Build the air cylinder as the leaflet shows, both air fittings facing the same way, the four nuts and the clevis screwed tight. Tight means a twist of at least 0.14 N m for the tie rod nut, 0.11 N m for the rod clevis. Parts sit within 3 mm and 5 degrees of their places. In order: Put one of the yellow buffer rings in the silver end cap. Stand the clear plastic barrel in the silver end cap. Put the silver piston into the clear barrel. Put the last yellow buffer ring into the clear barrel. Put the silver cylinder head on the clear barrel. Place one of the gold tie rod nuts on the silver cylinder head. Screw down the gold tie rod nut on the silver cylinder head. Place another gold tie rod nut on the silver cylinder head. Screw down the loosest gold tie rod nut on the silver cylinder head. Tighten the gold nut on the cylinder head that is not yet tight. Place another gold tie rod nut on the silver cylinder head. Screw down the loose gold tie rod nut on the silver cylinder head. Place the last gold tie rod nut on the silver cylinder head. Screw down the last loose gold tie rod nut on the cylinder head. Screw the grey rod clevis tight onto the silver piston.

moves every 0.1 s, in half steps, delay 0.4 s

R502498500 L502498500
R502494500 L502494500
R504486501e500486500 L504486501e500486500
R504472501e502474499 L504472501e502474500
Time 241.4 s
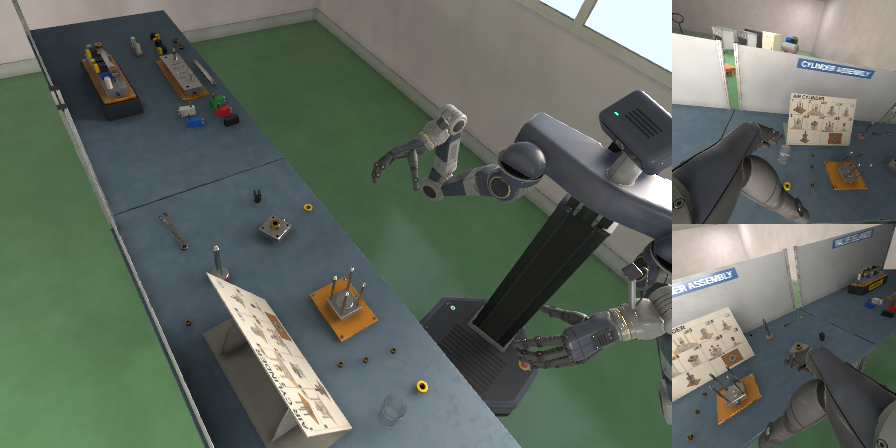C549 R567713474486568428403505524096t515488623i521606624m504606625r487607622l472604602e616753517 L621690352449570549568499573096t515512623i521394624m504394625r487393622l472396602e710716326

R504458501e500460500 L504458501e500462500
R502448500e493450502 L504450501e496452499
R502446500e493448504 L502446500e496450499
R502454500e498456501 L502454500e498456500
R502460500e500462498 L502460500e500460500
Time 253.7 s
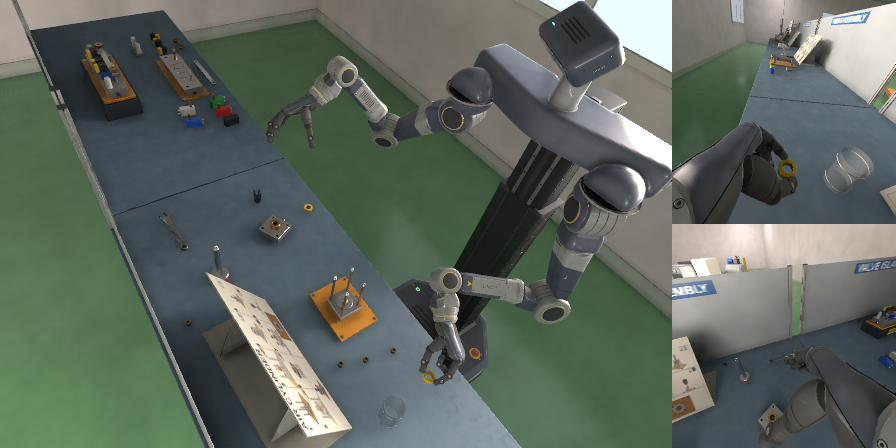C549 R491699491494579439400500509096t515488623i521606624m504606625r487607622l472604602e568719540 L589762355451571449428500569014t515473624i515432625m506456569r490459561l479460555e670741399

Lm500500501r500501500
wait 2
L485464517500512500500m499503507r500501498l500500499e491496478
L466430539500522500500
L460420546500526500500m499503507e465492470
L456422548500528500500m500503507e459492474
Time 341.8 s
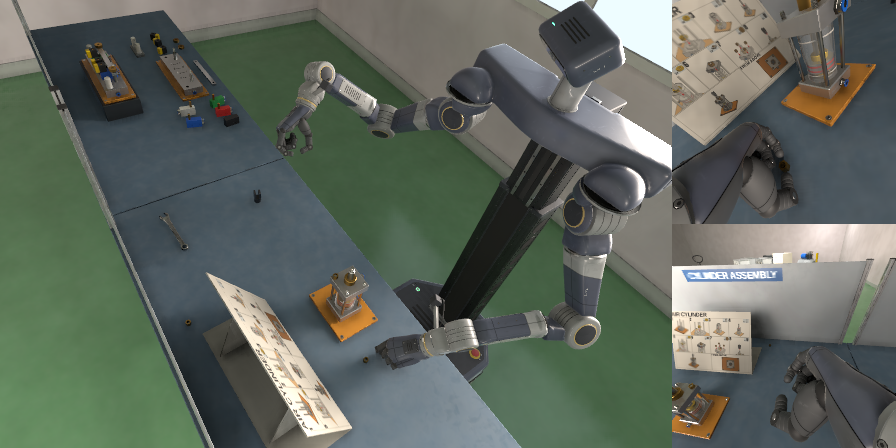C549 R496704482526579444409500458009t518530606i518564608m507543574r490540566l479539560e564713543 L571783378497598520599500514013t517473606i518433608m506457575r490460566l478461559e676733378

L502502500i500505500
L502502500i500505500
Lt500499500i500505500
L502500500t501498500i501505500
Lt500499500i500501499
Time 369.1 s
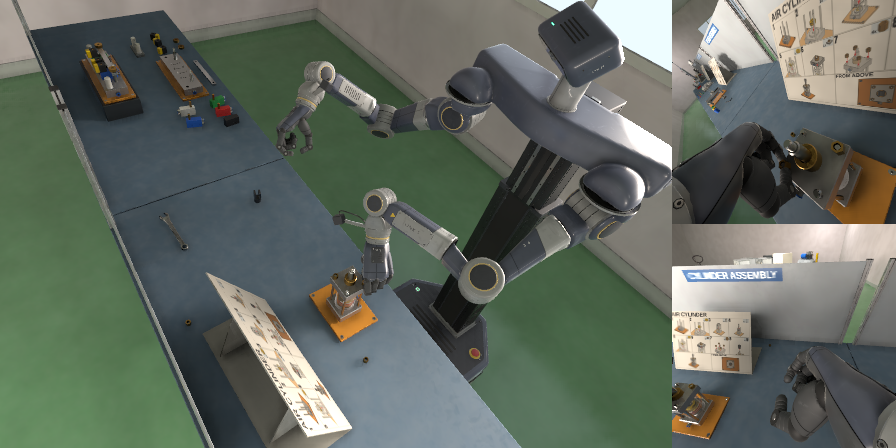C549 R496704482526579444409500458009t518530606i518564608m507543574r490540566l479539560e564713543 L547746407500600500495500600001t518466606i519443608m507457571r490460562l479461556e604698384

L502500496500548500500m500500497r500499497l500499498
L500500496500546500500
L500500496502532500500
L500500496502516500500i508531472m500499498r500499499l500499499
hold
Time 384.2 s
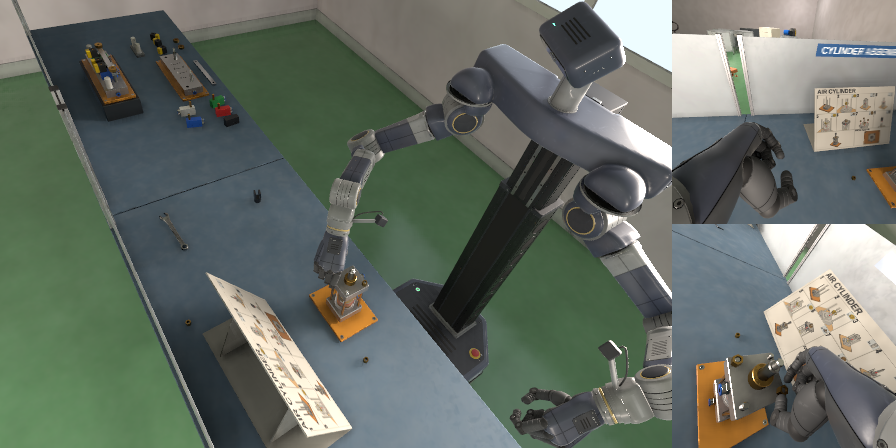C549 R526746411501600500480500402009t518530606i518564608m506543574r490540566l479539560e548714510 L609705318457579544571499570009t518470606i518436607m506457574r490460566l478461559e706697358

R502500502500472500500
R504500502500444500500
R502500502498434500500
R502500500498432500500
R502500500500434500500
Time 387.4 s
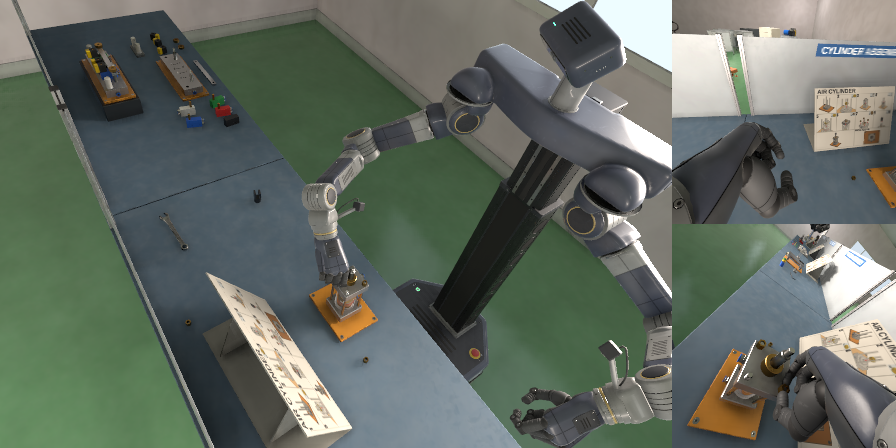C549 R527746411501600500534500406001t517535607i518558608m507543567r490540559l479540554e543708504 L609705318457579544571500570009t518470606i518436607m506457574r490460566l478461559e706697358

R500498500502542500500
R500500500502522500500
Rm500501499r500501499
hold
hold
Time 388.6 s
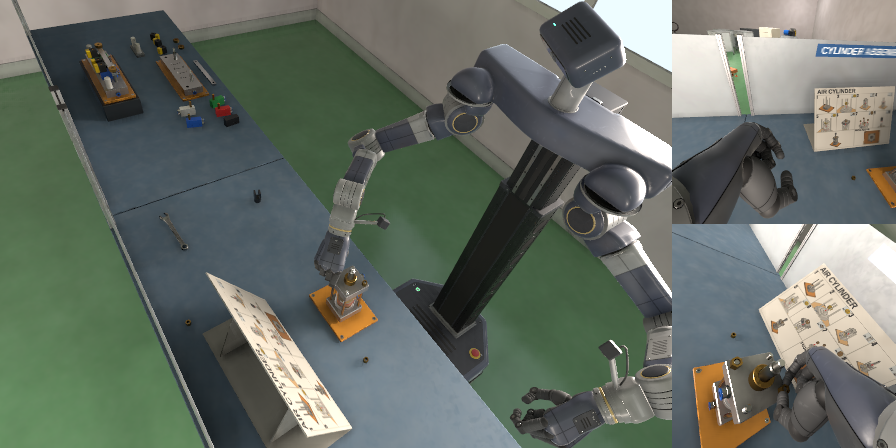C549 R526746411501600500473500404002t517535607i518558608m507545562r490542556l478542551e548714510 L609705318457579544571500570009t518470606i518436607m506457574r490460566l478461559e706697358

Rt501497499m500499506r500497503l500500503
R506498502500498500500r500498506l500499504
R516496501500490500500t501501499m500500506
R522496503500486500500t500501500m500500506r500500503l501498505
R517496513t500501500m500500505r500500502l501498503
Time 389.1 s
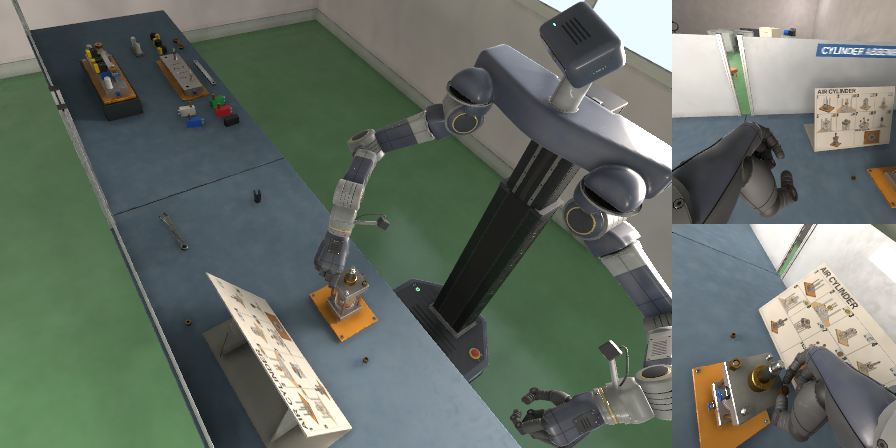C549 R526746411501600500473500404009t517530607i518563608m507545563r490542556l478542551e548714510 L609705318457579544571499570009t518470606i518436607m506457574r490460566l478461559e706697358

R499498522r500500502l501499503
R469500521m500500502r500500502
R456500508r500500502l500500502
R453500486r500500502l500500501e481478481
R487500467i500498499
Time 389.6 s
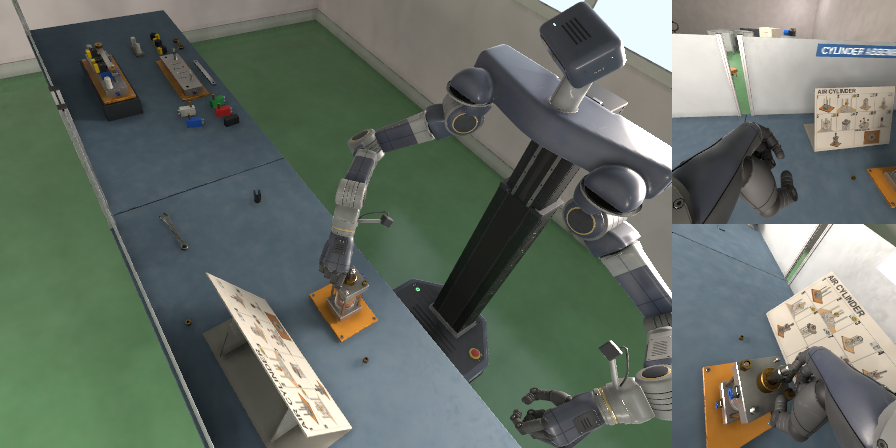C549 R530745411501600500480500402010t518529606i517564608m507544573r490540563l479539558e548714511 L609705318457579544571499570009t518470606i518436607m506457574r490460566l478461559e706697358

R527500473i500499499
R546498494
R545498516498498500500
R525498527t508501499
R479498525t504501499
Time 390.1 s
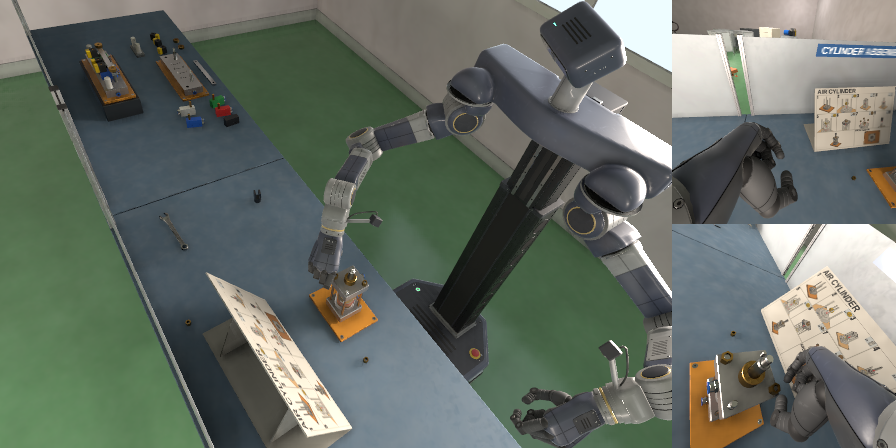C549 R523746410501600500480501402010t518530606i517565608m507544574r490540566l479539560e546711508 L609705318457579544571499570009t518470606i518436607m506457574r490460566l478461559e706697358

R458500510t501501500
R466502490
R495500478t499500500
R531498479e495496486
R546496494
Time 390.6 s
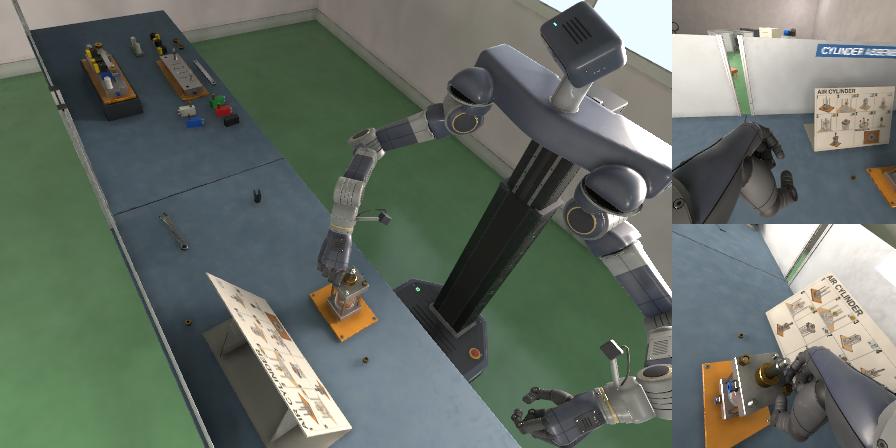C549 R527745412500600500480500402009t518530606i518564608m507544574r490540566l479539560e548714512 L610705318457579544571500570009t518470606i518436607m506457574r490460566l478461559e707697358

R544498512
R521498523t507501499
R475498523t502500500
R456500510
R466502491
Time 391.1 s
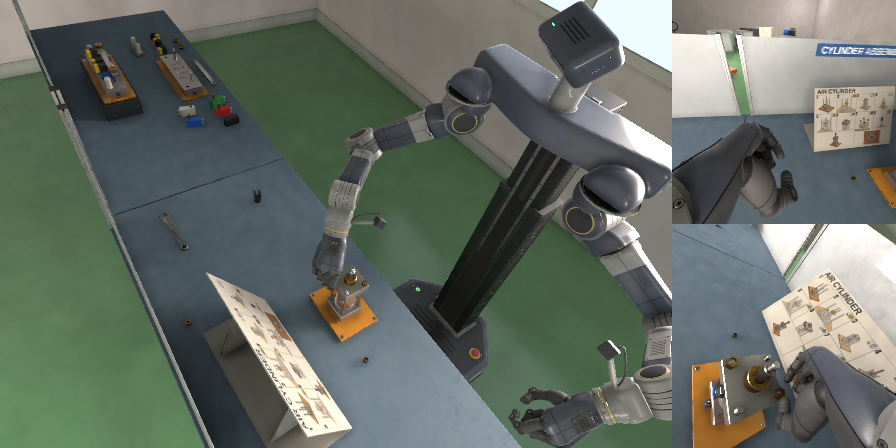C549 R526746410500600500479500402010t512529607i518564608m507544574r490540566l479539560e546712509 L609705318457579544571499570009t518470606i518436607m506457574r490460566l478461559e706697358

R497500476
R531498479t499500500
R544496492
R538498504
R522498509t508501499
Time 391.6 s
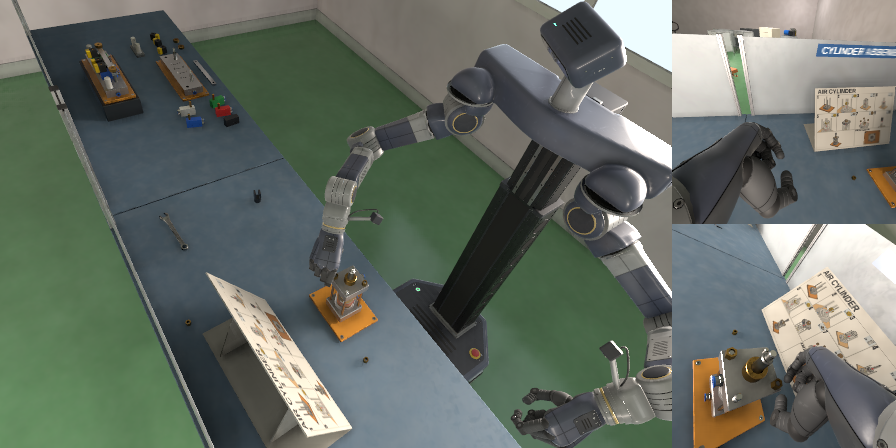C549 R523746412501600500480500402009t518530606i518564608m507544574r490540566l479539560e547712510 L609705318457579544571499570009t518470606i518436607m506457574r490460566l478461559e706697358

R496498510t505501499
R486500507t501500500
R486500505
Re494492502
hold
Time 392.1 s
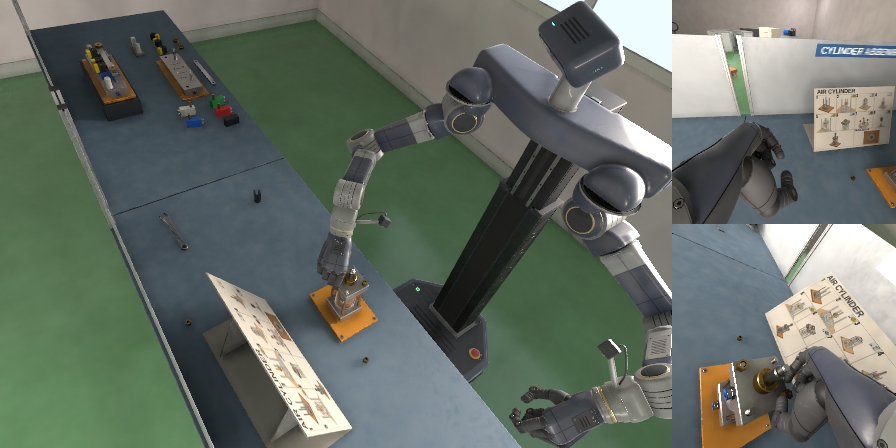C549 R528745410501600500480500402010t517529606i518564608m507544574r490540566l479539560e548714510 L609705318457579544571500570009t518470606i518436607m506457574r490460566l478461559e706697358

hold
hold
hold
R500500502
hold
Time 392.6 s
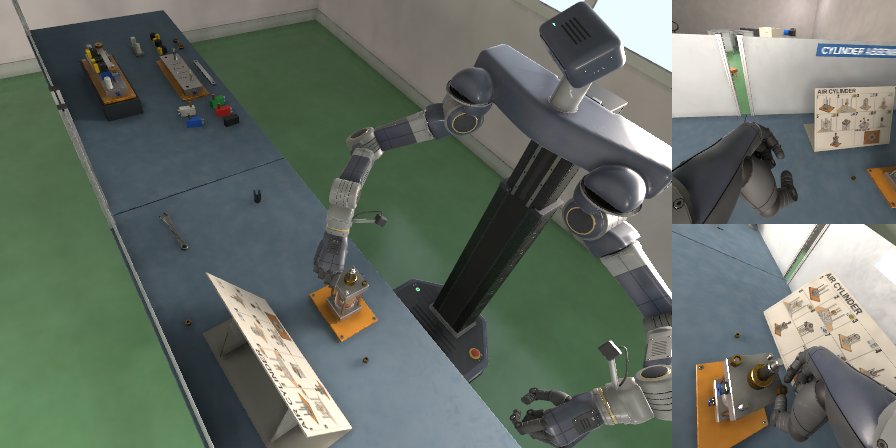C549 R526745411501600500480500402009t518530606i518564608m507544574r490540566l479539560e547712510 L609705318457579544571499570009t518470606i518436607m506457574r490460566l478461559e706697358

hold
R502502502t499502500i500498500
R504504502t500505500i501495500
Rt500505500
R502500502500504500500t501500500i500495500
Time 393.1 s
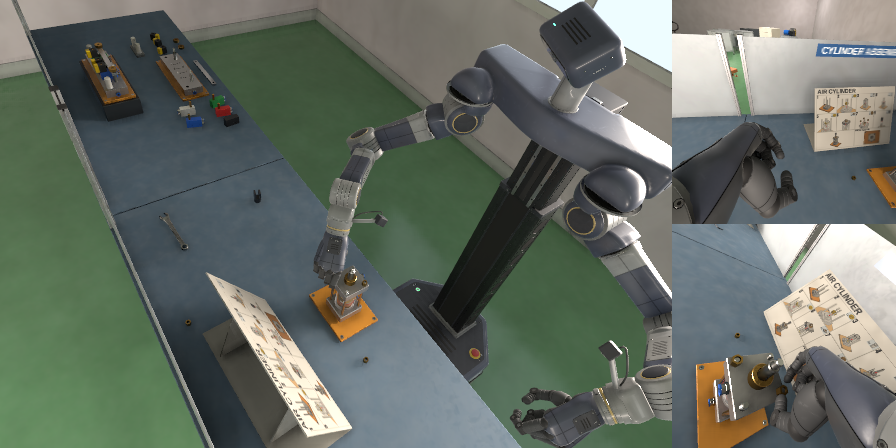C549 R526746411501600500480500402009t518530606i518564608m507544574r490540566l479539560e547712510 L609705318457579544571499570009t518470606i518436607m506457574r490460566l478461559e706697358

R500498502500522500500t500498500i500495500
R502498502500542500500i500495500
R502500502500552500500i500497500
R502500504500554500500t501513494i502490493m500500498r500501499l500500499
R500498506500554500500t503525485i505480484m500500497r500500497l501500497
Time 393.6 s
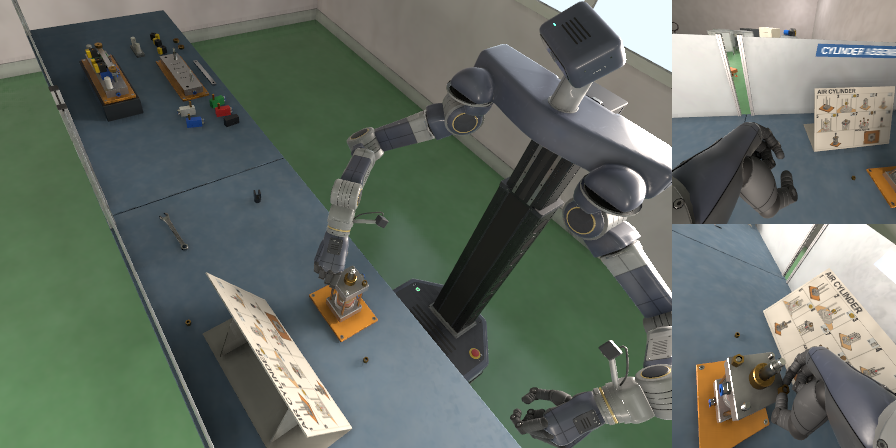C549 R526746411501600500477500403004t518532607i518559608m507544574r490540566l479539560e547713510 L609705318457579544571500570009t518470606i518436607m506457574r490460566l478461559e706697358

R500498504502554500500t505533476i507473474m500500497e503508472
R500498504502554500500t506531477m500500497r500500497
R500500504500550500500t507532475i508471473m500500497r500500497l501500498
R498500504500530500500m500500497l500500498
R498500502500512500500m500500497r500500497l500500498
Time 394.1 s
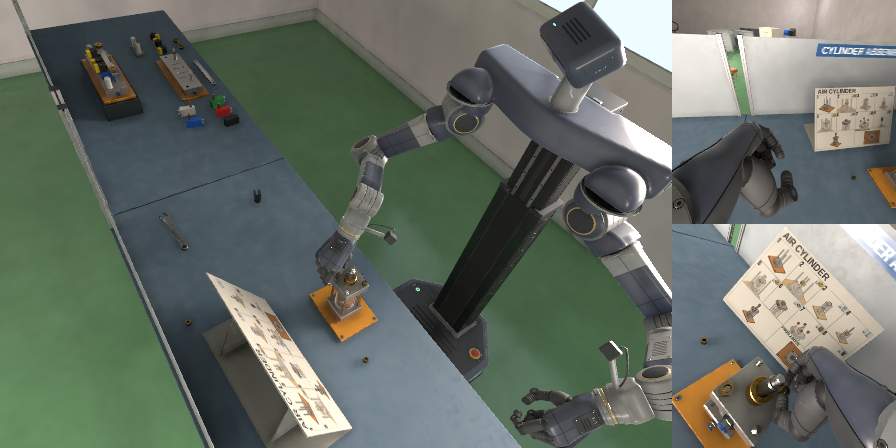C549 R526746411501600500434500425003t516532607i518557608m507544572r490540564l479539558e551718507 L609705318457579544571499570009t518470606i518436607m506457574r490460566l478461559e706697358

R498500502m500500497r500500497l500500498
hold
Rm500500497r500501498l500501498
hold
hold
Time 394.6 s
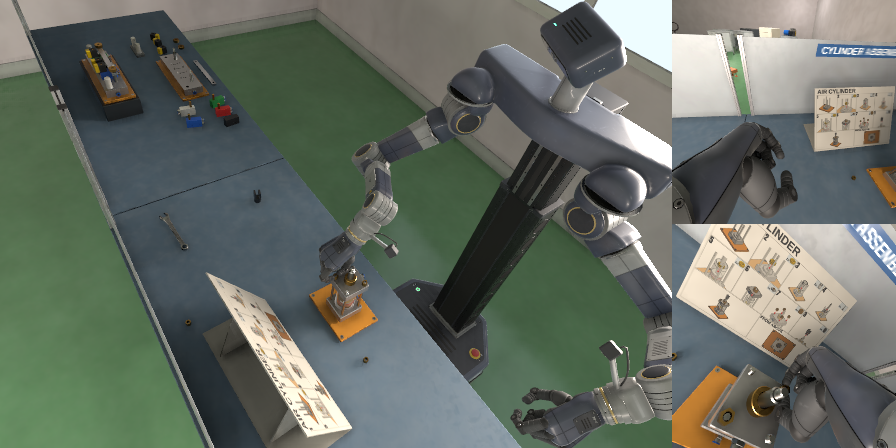C549 R527746411500600500415500448001t515535607i518558608m507544568r490540560l479539555e552719501 L610705318457579544571500570009t518470606i518436607m506457574r490460566l478461559e706697358

R498498500t504517489i504482488
Rt500499500i500499500m500500501r500499501l500499501
Rt500498500i500501500
Rt500497500i500503500
Rt500497499i500504499
Rt500496500i499506500m500500503r500500502l500500501
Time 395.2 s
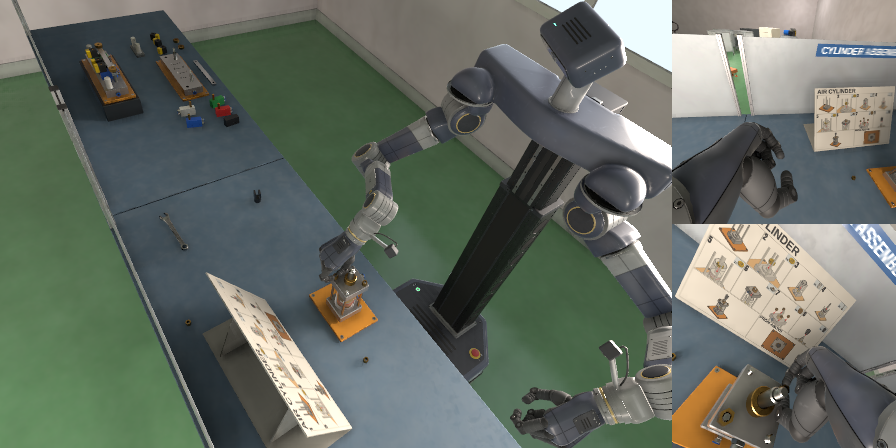C549 R527746412500600500414500448001t516534607i518558609m507544564r490541558l479540552e552719501 L609705318457579544571500570009t518470606i518436607m506457574r490460566l478461559e706697358

Rt501497499i499504500m500500505l501499502
R502498502500484500500t502498499m500500506r500501504l501499503
R502498502500450500500t502501499i500500499m499500505r500501504e491488534
R502500502500426500500m499500504l500500502
R500500504500418500500r499500503l500500502
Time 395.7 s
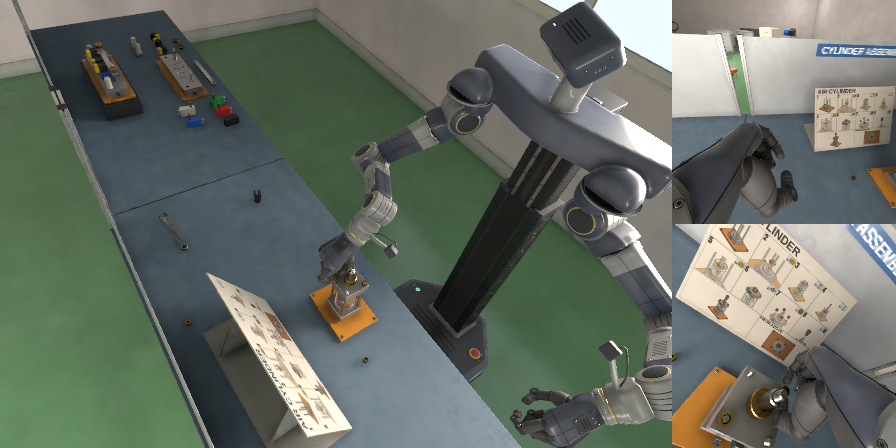C549 R526746411500600500415500448009t516529607i518563608m507544567r491539560l478539554e552719501 L609705318457579544571499570009t518470606i518436607m506457574r490460566l478461559e706697358

R500500502498416500500
R500500500498416498500r500500502
R500498500498416498500r500500501l500501501
R502498500498416500500
R502498500498432500500l500501501
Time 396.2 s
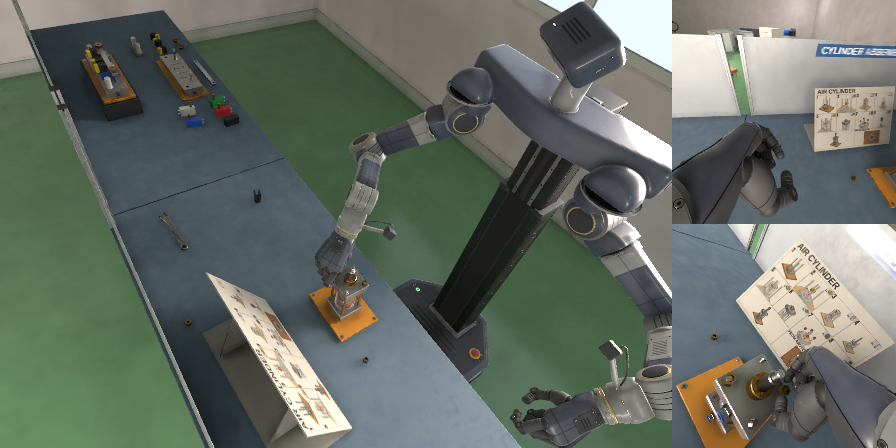C549 R526746411500600501455501411010t518529606i518564608m506543573r490540565l479538558e549716508 L609705318457579544571500570009t518470606i518436607m506457574r490460566l478461559e706697358

R502498500498466500500e487482485
R502498502498490500500m500500501
R500498504
hold
hold
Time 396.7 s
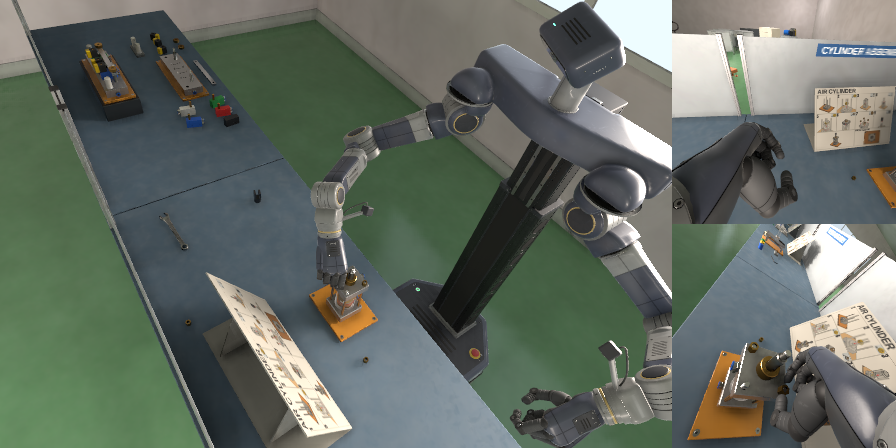C549 R526746410500600500523500403009t518530606i518564608m506543573r490540566l478539559e544709507 L609705318457579544571499570009t518470606i518436607m506457574r490460566l478461559e706697358

hold
Rt500505500i501495500
hold
Rt500502500
Rt500498500i500495500
Ri500495500
Rt500499500i500499500
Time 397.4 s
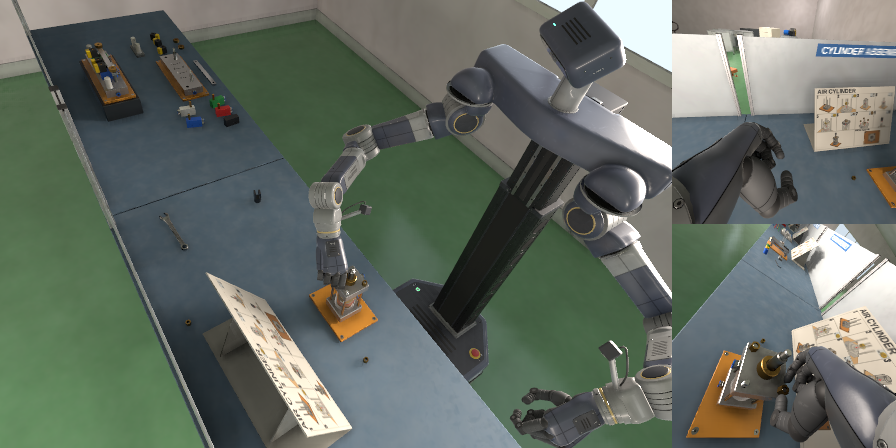C549 R526746410500600500524500403008t518530606i518564608m506543574r490540566l478539559e543708507 L609705318457579544571499570009t518470606i518436607m506457574r490460566l478461559e706697358

Rt501512495i502491494m500500499r500500499l501500499
Rt503525486i505481485m500500497r500500497l501500497
Rt505532477i507474477
Rm500500497r500500497
Rt505532476i507472476m500500497r500500497l500500498
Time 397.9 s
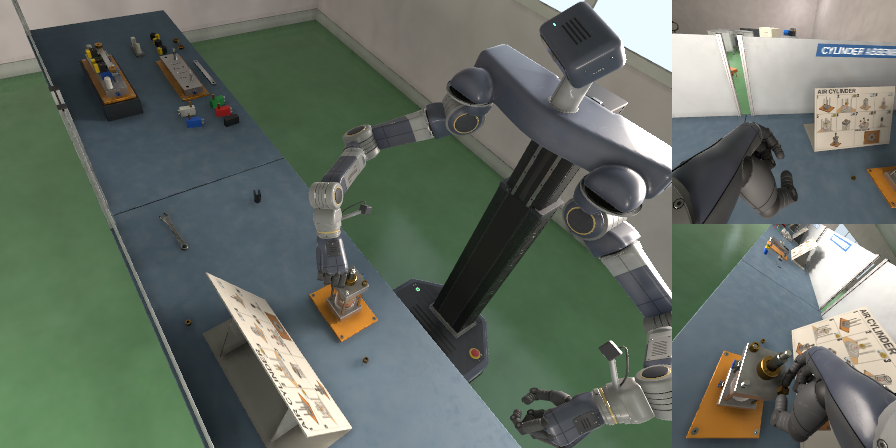C549 R527746410500600500524500403006t518530606i518558608m506543574r490540566l478539559e543708507 L609705318457579544571499570009t518470606i518436607m506457574r490460566l478461559e706697358

Rm500500497l500500498
R502500500500510500500i508471475m500500497r500500497l500501498
R502500500500532500500m500500497r500501497l501501498
R500500500500548500500
R500500500500552500500i508471474m500500497r500501497l500501498
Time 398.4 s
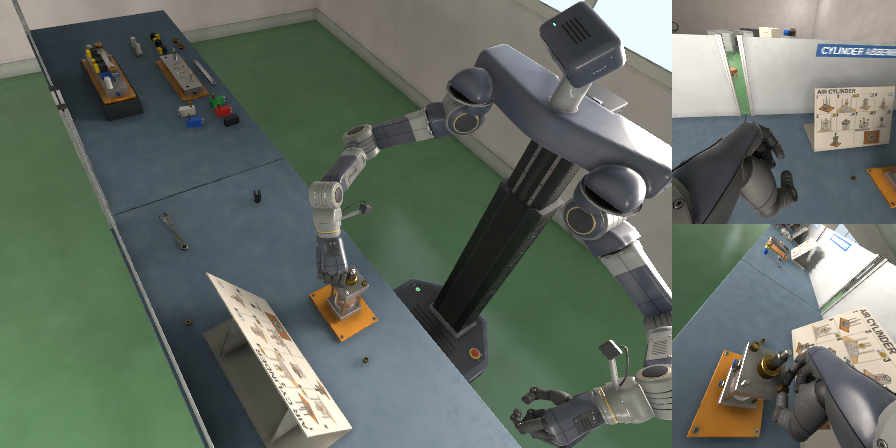C549 R526746411500600500524500403002t518534606i518558608m506543570r490540562l479539556e543708507 L609705318457579544571500570009t518470606i518436607m506457574r490460566l478461559e706697358

R502500500500554500500
R502500500500554500500
R500500500500544500500m500501498r500501499l500501499e504506498
R500500500502524500500
hold
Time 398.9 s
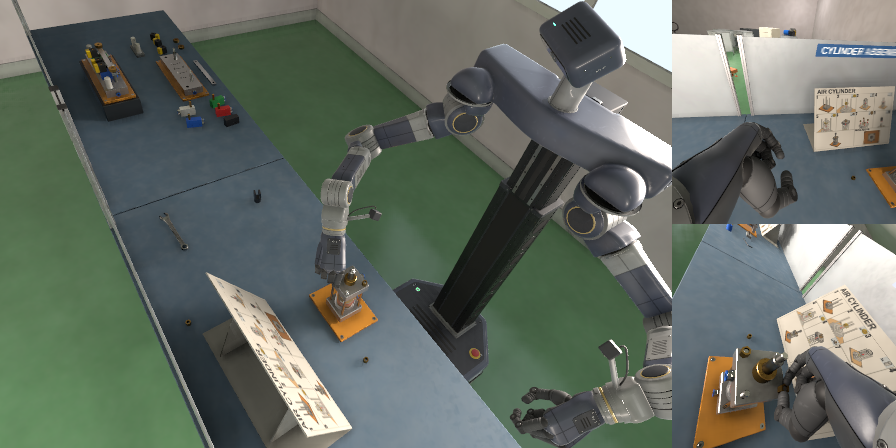C549 R526746411500600500494500400001t516535606i518558608m506543566r490541558l479541553e546711510 L609705318457579544571500570009t518470606i518436607m506457574r490460566l478461559e706697358

Ri507471475m500501499r499501499
hold
hold
Rt505518488i503481488
R500498500t500502499i500498499r501500500
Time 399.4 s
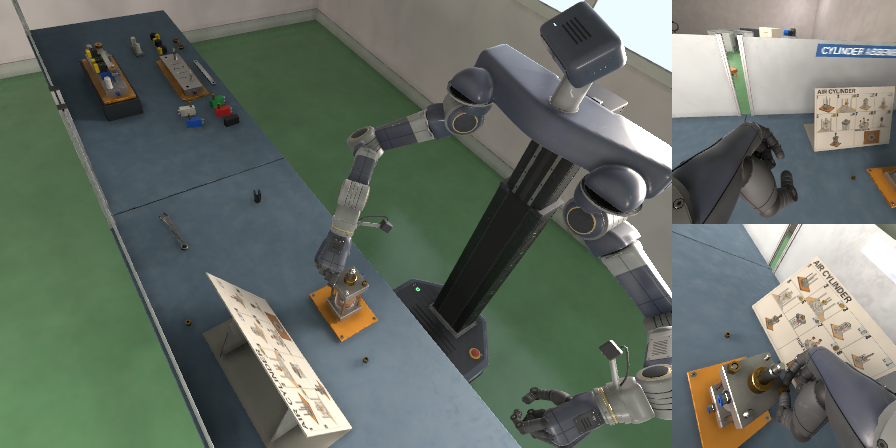C549 R526746411500600500465500406001t514535606i519558608m506544563r490542557l478542551e547713511 L610705318457579544571500570009t518470606i518436607m506457574r490460566l478461559e706697358

Rt500499500i500501500
Rt500497500i499503500
Rt500496500i499505500
Rt501495500i499505500m500499503r499499502l500499501
Rt502496500m500499506r499499504l500498503
Rt503499500l501498506
R502498502498492500500m500500506r500499507l500499504
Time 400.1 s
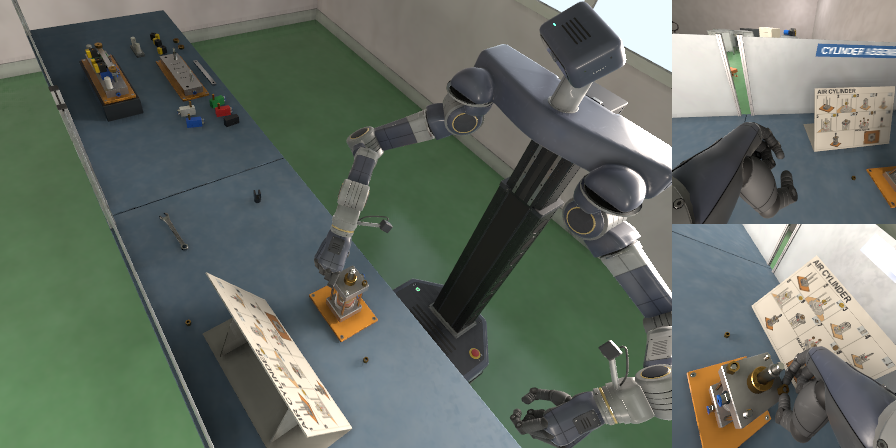C549 R526746411500600500464500407005t514533607i519560608m506545562r491542556l478542551e547713511 L609705318457579544571500570009t518470606i518436607m506457574r490460566l478461559e706697358

R500500502498480500500m500500506r500499505l500500502
R498500502500478500500t501501500r500499505l500500502
R500500502m500499503r500500502
R502500502500496500500
Rm500500501r500500501l500500501
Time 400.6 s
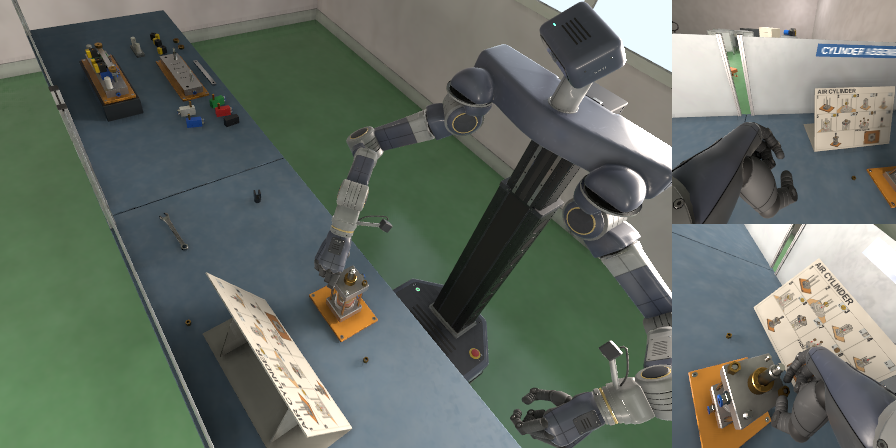C549 R527746411500600500469500405010t516529607i518564608m506544570r490540562l478540556e547713511 L609705318457579544571500570009t518470606i518436607m506457574r490460566l478461559e706697358

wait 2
Rt500505500i500495500l501499501
hold
Rt500503500i500495500
Rt501498499i501495500
Ri501495500
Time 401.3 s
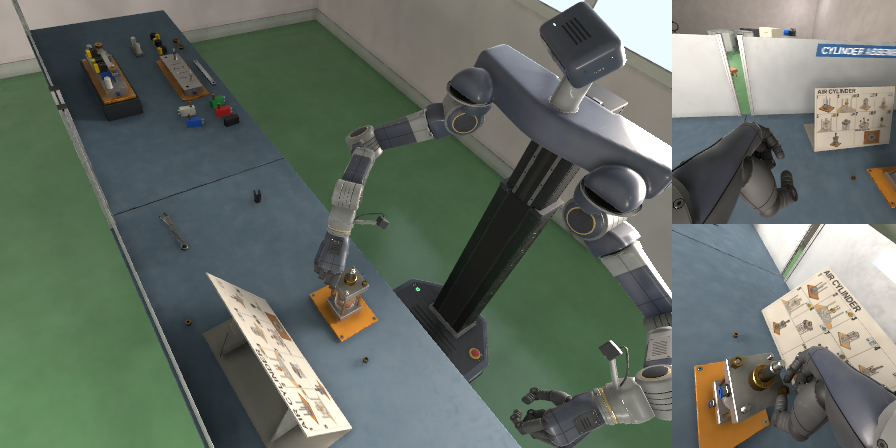C549 R526746411500600500477500403009t517530607i518564608m506544574r490540566l478540559e546712511 L609705318457579544571500570009t518470606i518436607m506457574r490460566l478461559e706697358

Ri501495500
Rt500506498i501495497r500500499
Rt501519490i503484488m500500497r500500497l500500498
Rt504529481i506476478
Rt505531477i507473474m500500497r500500497l501500497
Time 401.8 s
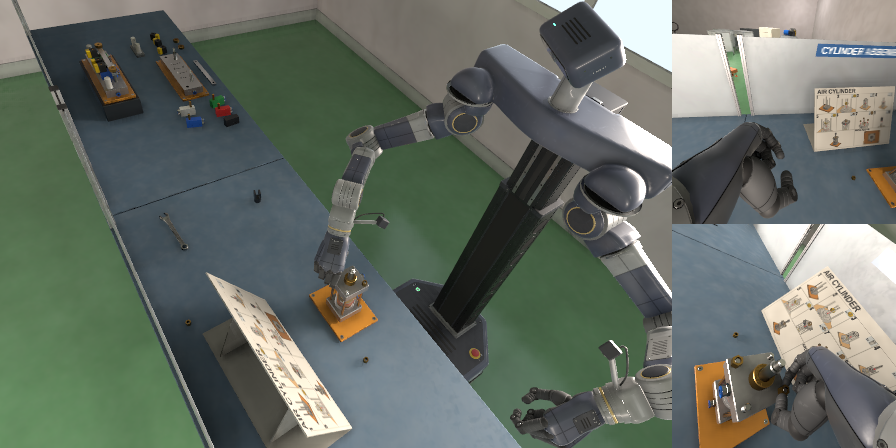C549 R526746411500600500477500403005t518531607i519557608m506544574r490540566l479539559e546712511 L609705318457579544571500570009t518470606i518436607m506457574r490460566l478461559e706697358

Rt505532476i507471473m500500497r500500497l501501497
Rm500500497r500500497
R500498502500512500500m500500497r500500497l501501498
R500500502500534500500i508469471m500500497r500500497l500500498
R500500502500550500500
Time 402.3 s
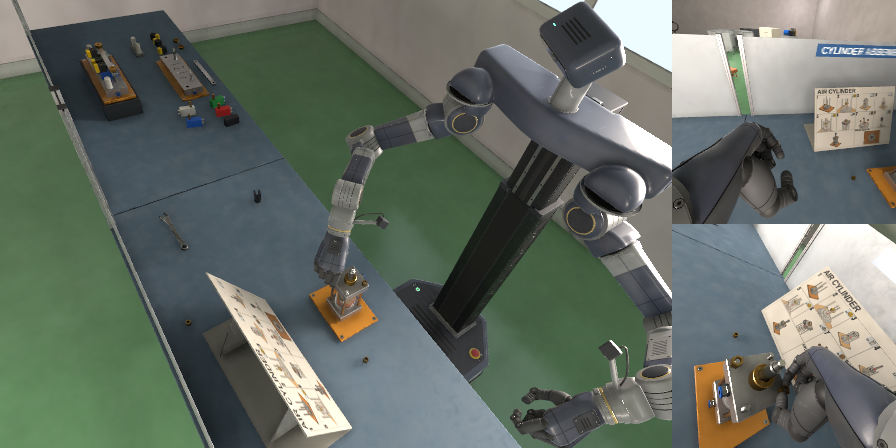C549 R526746411500600500477500403002t518533607i519556608m506544571r490540564l479539557e546712511 L609705318457579544571500570009t518470606i518436607m506457574r490460566l478461559e706697358

R500500502500554500500m500500497r500501497l500500498
R498500502500554500500e505510476
R498500502500554500500m500500497l500501498
R498500502502544500500
R498500502502524500500m500501498r500501499l500501499
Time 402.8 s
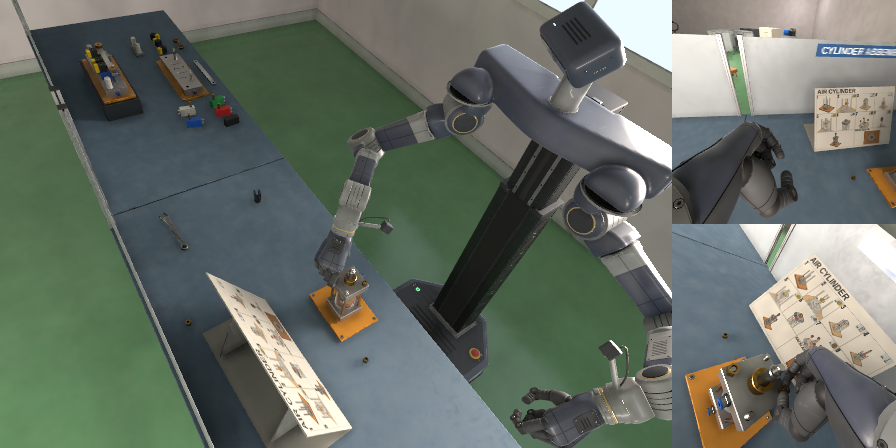C549 R527746411500600500457500410001t516535607i519558609m506544567r490540559l479540553e548714510 L609705318457579544571500570009t518470606i518436607m506457574r490460566l478461559e706697358

hold
hold
Ri508469472r499501499l500501500
hold
hold
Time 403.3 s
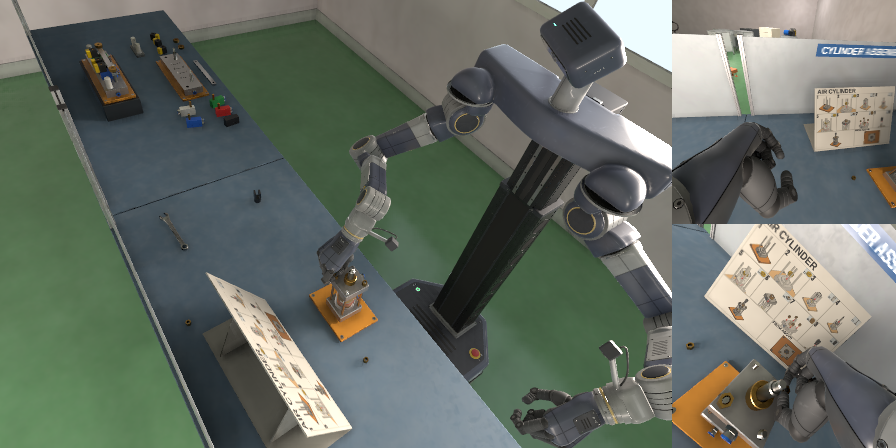C549 R527746411500600500426500433001t516535607i519558609m506544563r490541557l478541551e550717505 L610705318457579544571500570009t518470606i518436607m506457574r490460566l478461559e706697358

R498498502t503517489i503481488
Rt500501500i500499500r501500500l500499500
Rt500499500i500502500
R500498502t500497500i499503500
Rt500496499i499505499
Rt500495499i499506499m500499503r500499502l501500501
Rt501496499m500499507r500497503l501498503
R500498502500496500500t501499500i500502500m500498507r499499506l501498505
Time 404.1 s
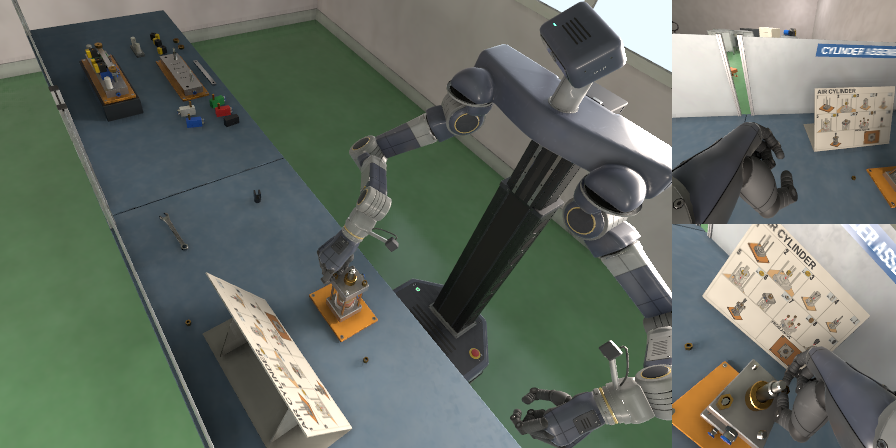C549 R526746411500600500425500433004t516533608i519558609m506545563r491542556l478541551e549717505 L609705318457579544571500570009t518470606i518436607m506457574r490460566l478461559e706697358

R500498502500474500500t501501500m500499507r499499504l500499503
R500498502498454500500m500500505r500500504l500500502
R500498502498446500500r500500502l500500503e489480528
R500498502500444500500m500501502r500500502l500501503
R500498502500444498500r500500502l500500503
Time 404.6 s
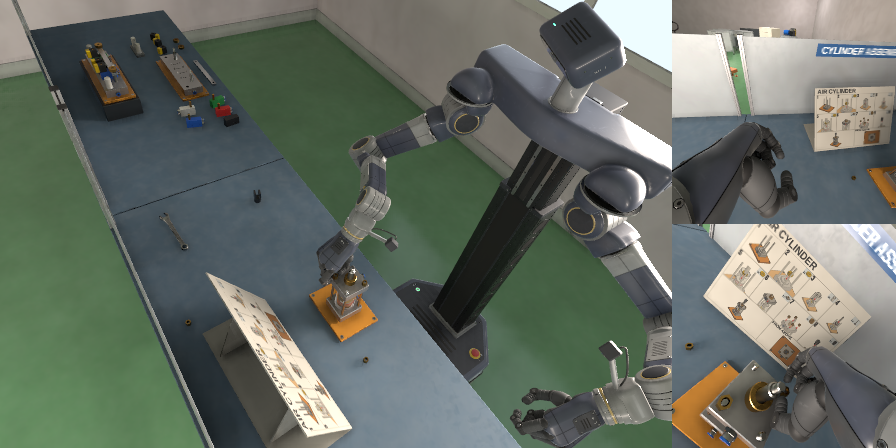C549 R526746411500600500428500431011t517528606i518565608m506543569r490540561l479539555e549716505 L609705318457579544571499570009t518470606i518436607m506457574r490460566l478461559e706697358

R502498502498448498500t500501500r500500502
R514496501498470500500r500500502
R524498501
R522500511500498500500
R505498520
